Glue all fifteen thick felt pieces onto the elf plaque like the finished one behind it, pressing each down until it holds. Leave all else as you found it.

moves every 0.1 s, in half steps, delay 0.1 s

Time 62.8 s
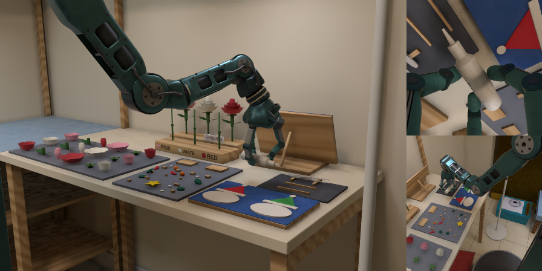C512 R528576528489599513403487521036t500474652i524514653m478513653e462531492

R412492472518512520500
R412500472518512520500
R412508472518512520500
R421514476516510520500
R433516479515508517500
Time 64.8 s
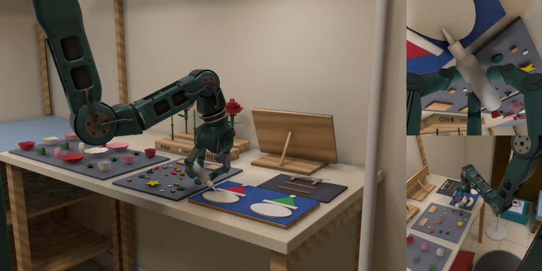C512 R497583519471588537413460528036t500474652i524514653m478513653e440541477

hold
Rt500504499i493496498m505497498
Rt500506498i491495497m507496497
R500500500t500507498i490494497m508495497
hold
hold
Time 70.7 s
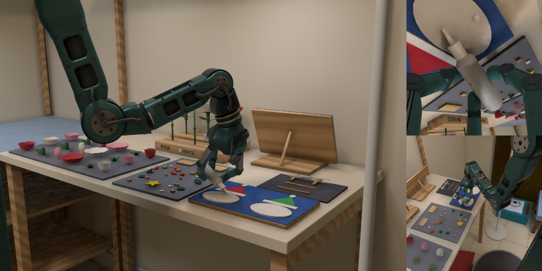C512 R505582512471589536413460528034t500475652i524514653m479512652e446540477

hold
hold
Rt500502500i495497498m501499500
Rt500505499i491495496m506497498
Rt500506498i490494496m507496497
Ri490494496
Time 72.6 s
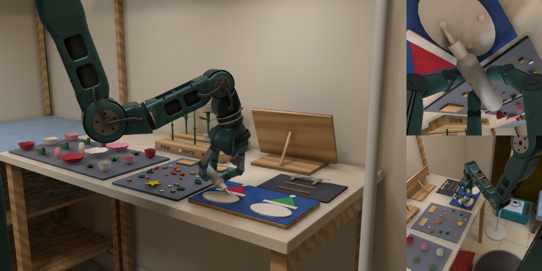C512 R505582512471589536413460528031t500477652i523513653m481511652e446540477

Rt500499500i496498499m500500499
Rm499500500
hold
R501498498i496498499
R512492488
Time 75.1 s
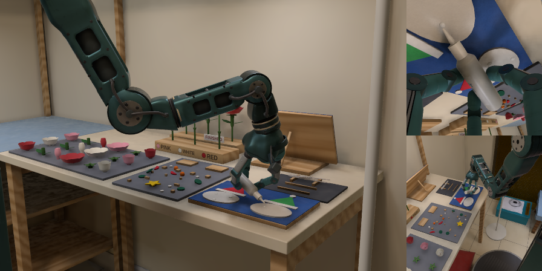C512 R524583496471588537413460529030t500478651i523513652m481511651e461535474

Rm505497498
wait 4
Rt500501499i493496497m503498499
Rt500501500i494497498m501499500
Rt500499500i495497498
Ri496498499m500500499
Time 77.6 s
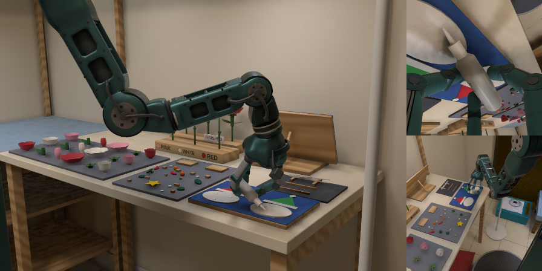C512 R523583487471588536413460528034t500476652i524514653m479512652e460536470

Rt500505498i490494496m507496498
Ri490494496m506496497
hold
hold
hold
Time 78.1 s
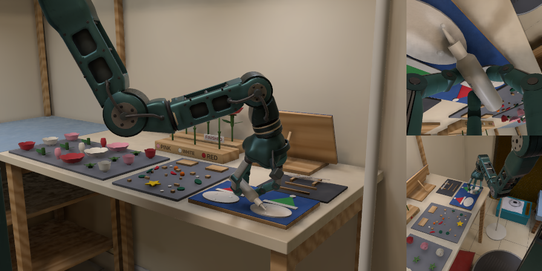C512 R523583487471588536413460528030t500478651i523513652m481511651e460536470

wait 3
Rt500502499i493496497m503498499
Rt500501500i494497498m501499500
Rt500499500i495497498
Ri496498499m500500501
Rt500499500
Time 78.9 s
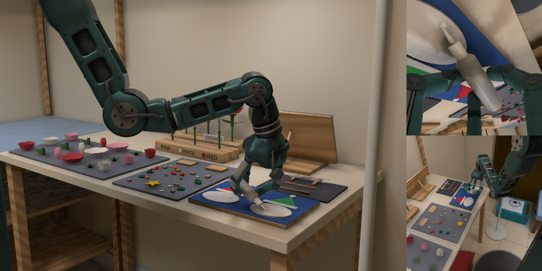C512 R523583487471588536413460528032t500477651i523513653m480511652e460535470

Ri496498499m499500500
hold
R502498501i496498499
R509494504
R521490507t500499501
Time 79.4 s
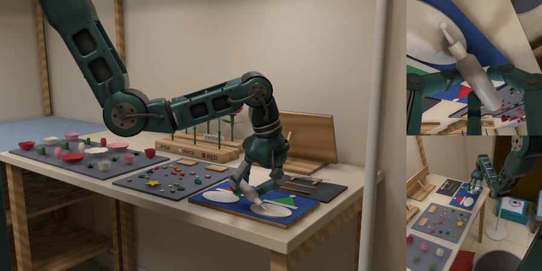C512 R524583487471588537413460528033t500476651i524514653m480512652e460535470

R532492511
R540498514i497498499
R534504512
R525506508
R511504505
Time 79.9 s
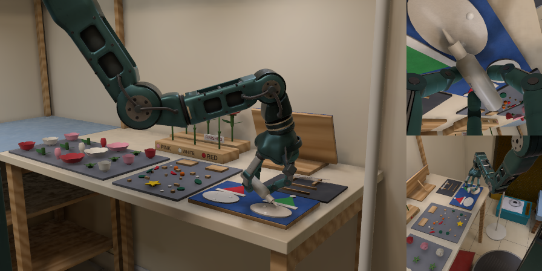C512 R531582490470588536413459528034t500475652i524514653m480512652e468531471

R504500502m499500500
hold
hold
Rt500503499i493496498m504498499
Rt500506498i490494496m507496497
hold
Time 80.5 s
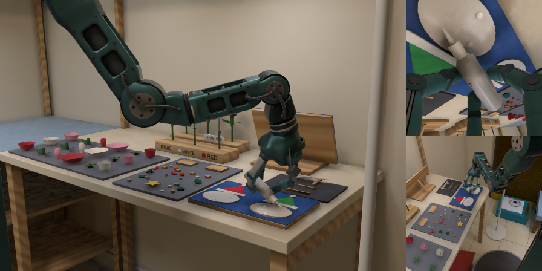C512 R532583490471588536413460528032t500476652i523513653m480511652e468531472

Rt500505498i490494496
hold
hold
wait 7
Rt500501499i493496497m503498499
Ri494497498m502499500
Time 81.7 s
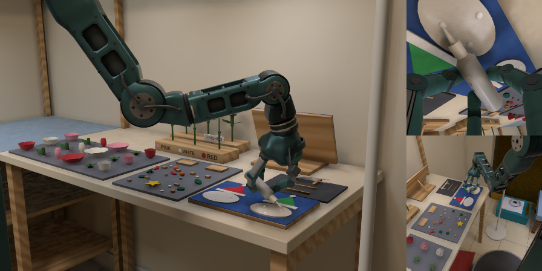C512 R532583490471588536413460528030t500478651i522513653m481511651e468531472

Rt500499500i495497498m501500500
Ri496498498
Ri496498499m500500499
Rt500499501i496498499m499500500
hold
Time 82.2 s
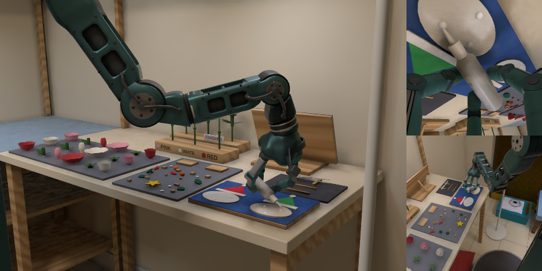C512 R532583490471588536413460528033t500476652i524514653m480512651e468531472

R500498500i496498499
R501486503
R501472507
R507464525495498496500
R512468548489494489500
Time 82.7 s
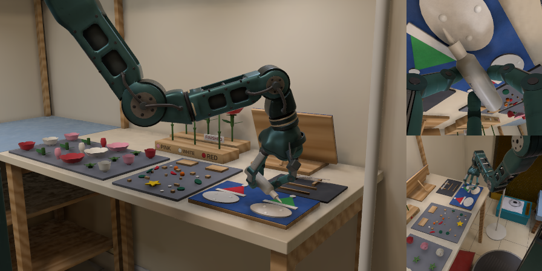C512 R533578492472589536412461528034t500476652i524514653m480512652e469531473

R519484573485490485500
R523500585482490482500i497498499
R525510591480488481500
R523514590479488478500
R523520590479488478500
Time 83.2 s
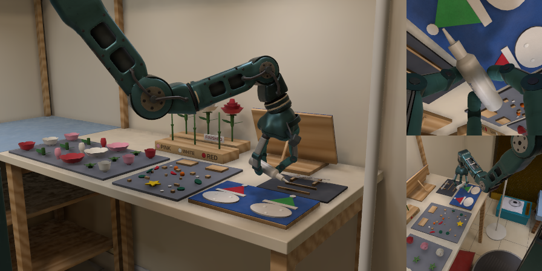C512 R540579515486598516404482524034t500476652i524514653m480512652e470528485

R522522587481488479500
R520524578482490482500
R516524565484492482500
R512522548488494486500
R508518534493494491500
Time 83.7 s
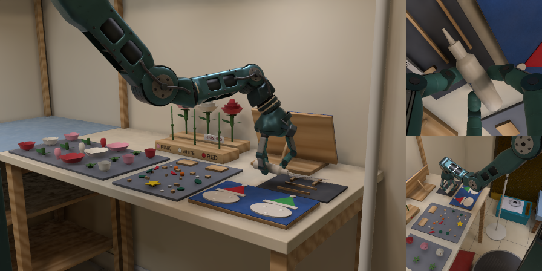C512 R544584530498600501402498518034t500476652i524514653m480512652e471523498

R505510515495496496500
R502504505
hold
R500498500
hold
hold
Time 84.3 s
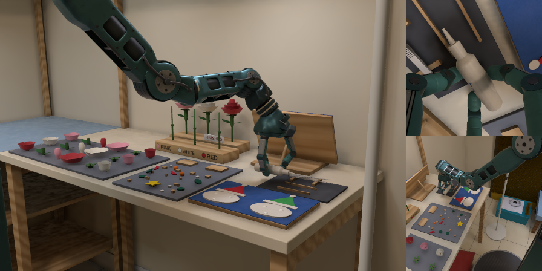C512 R545585532500600499401500516034t500476652i524514653m480512652e472522500

R498514499
R498526499
R498528499
R500520500501498498500
R500514500
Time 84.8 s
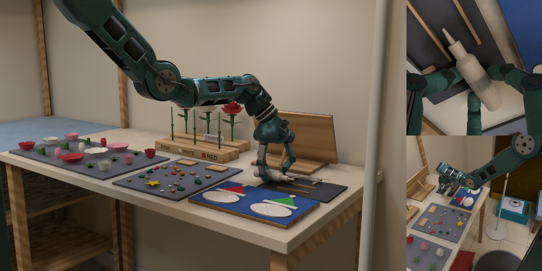C512 R545591532501600500401501515034t500476652i524514653m480512652e472522500

R501510498
R501504498
R500502500t500499500
Rt500498500i498499499m498501501
Rt500495500i501501499m495503501
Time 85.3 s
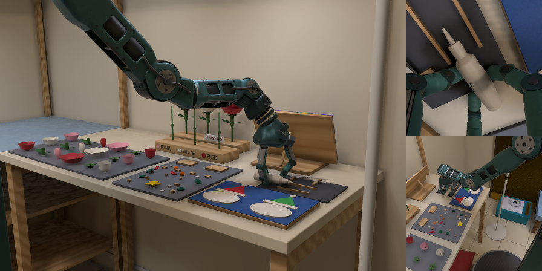C512 R545592532501600500401501515035t500474652i524514653m479512652e472522500

R500500500t500494500i503502499m494504501
Rt500495500
hold
hold
hold
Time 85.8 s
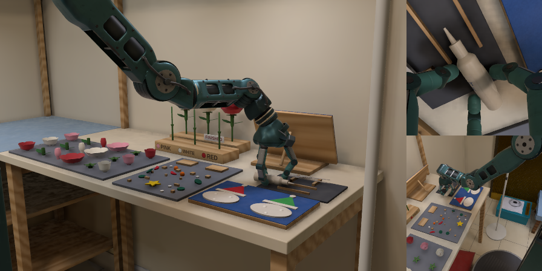C512 R545592532501600500401501515045t500469652i527516652m473515653e472522500

hold
R500494500
R500484500
R500472500
R500462500
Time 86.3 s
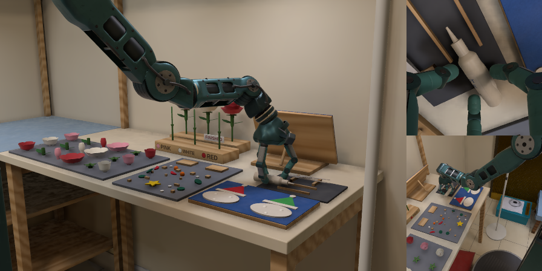C512 R545589532501600500401501515046t500469652i527516652m473516653e472522500

R500458500
R498462499
R498476499
hold
hold
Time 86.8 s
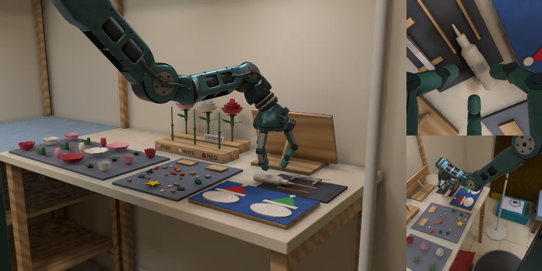C512 R545581532501600500401501515046t500469652i527516652m473516653e471523500

hold
Rt500498501i502501501m498501500
Rt500485504i513508504m487508503
Rt500467504i530517504m470517503
Rt500457500i540523500m460523500
Rt500464497i534520496m466520497
Rt500478496
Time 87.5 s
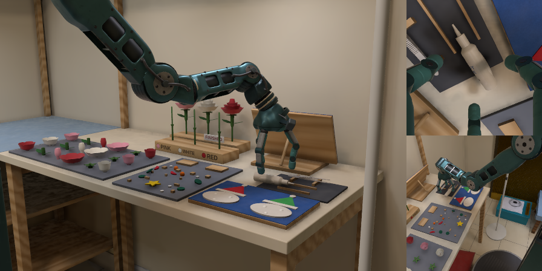C512 R545581532501600500401501515132t500426655i564537655m436537655e471523500

Rt500488497
hold
hold
R476498512500492500500t500505500i498499500m501499499
R449498524500480500500t500515500i493496500m506496499
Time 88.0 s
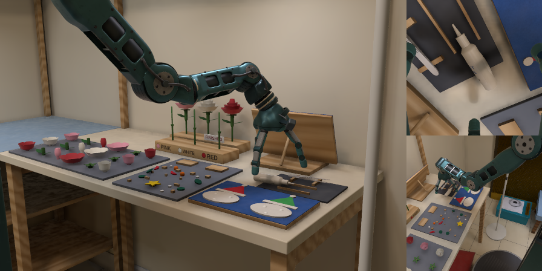C512 R544581532501600500401501515148t500414652i573542652m428542653e470524499

R417496539499468502500t500513500i490494500m510494499
R398494548499462502500t500510500i490494500m510494500
R385494552500458500500t500506500i490494500m510494500
R383496553502456501500t500505500i490494500m511494500
R384496554501456503500t500504500i490494500m510494500
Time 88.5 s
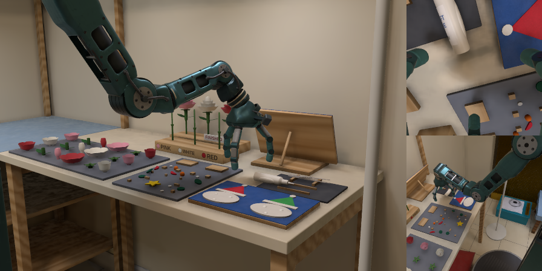C512 R517580545501600500402501480116t500432653i557533653m443533653e452534496

R386494554499456502500t500505500i490494500m510494500
R384496554499456502500t500507500i490494500m510494500
R384500554499456502500t500508500i490494500m510494500
R384508554501456503500t500509500i490494500m510494499
R387514553501458503500t500509500i490494495m510494495
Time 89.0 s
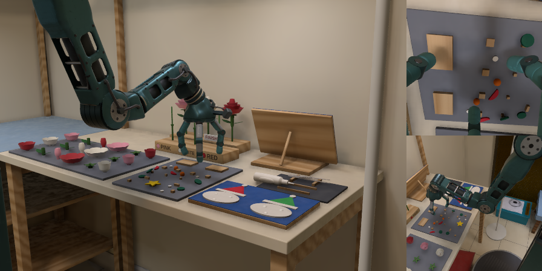C512 R491579557501600499415500447090t500441653i544525653m456525652e439538494

R390524550501458503500t500509500i490494490m510494490
R400530547500460500500t500508500i490494486m511494486
R420530536500468500500t500511495i490494488m510494488
R444522524502478501500t500512491i490494493m510494493
R471512512501488503500t500512488i491495497m509495498
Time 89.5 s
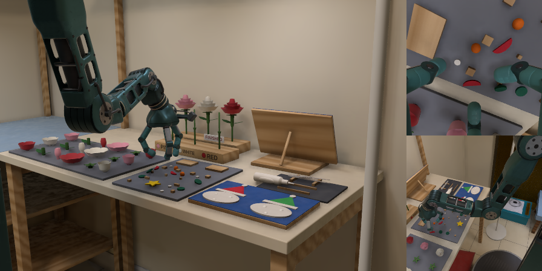C512 R465586569501600500439500421051t500458648i526515637m474515637e433539494

Rt500512488i495497499
R502500501t500510492i495497500m504497500
Rt500508496i496497500m504498500
Rt500506499
Rt500505500
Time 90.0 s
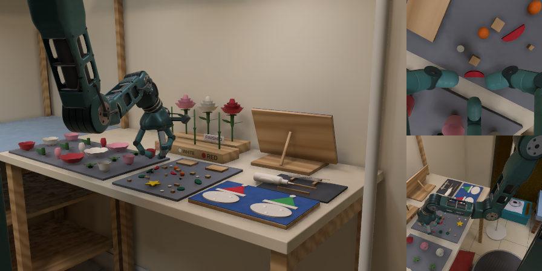C512 R464587570500600500440500420030t500473637i519511637m482511637e432539494

Rt500505500
Rt500502499m501499499
Rt500504498i495497497m505497497
Rt500502500i499500500m501500500
Rt500502499i497498498m503498498
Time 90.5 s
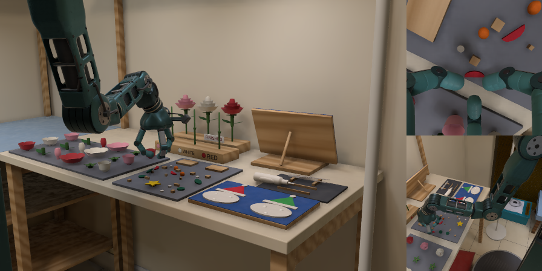C512 R464587570500600500440500420021t500479635i515509635m485509635e432539494

Rt500506497i493496496m506496496
R500502500t500501501i502501501m498501501
R500518500500502500500
R500536500500504500500
R498540499
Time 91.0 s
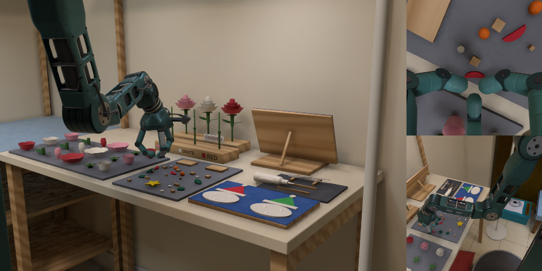C512 R464590570500600500439500421020t500481636i516509636m484509636e432539493

R500534500
R500524500
R500516500
hold
R500504500
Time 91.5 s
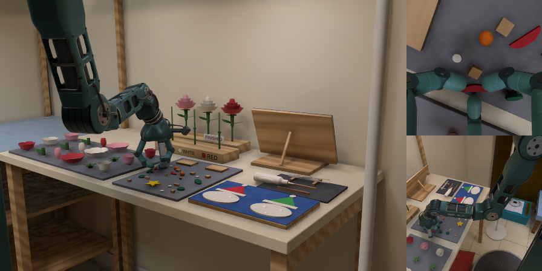C512 R464596570500600500439500421022t500481637i517510636m484510636e432539493

hold
Rt500505500i496498500m504498500
hold
Rt500505500i496498500m504498500
Rt500504500i496498500m504498500
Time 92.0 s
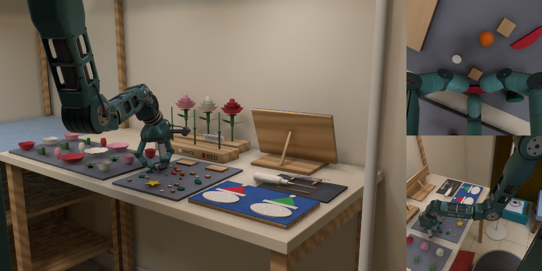C512 R464596570500600500439500421013t500486636i513508636m487508636e432539493

Rt500504500i496498500m504498500
Rt500501500i498499500m500500501
Rt500501499i498499498m503499498
Rt500502497i495497496m505497496
Rt500503497i495497496
